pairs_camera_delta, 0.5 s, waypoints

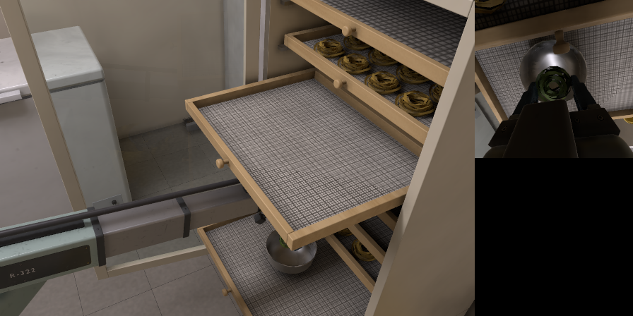R 163 242 1280, 13 73 67, 45 56 -70, 66. Camera 1111, 0 -78 -63

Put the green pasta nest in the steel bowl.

position x=+4 y=+45 z=+38 grip=-5
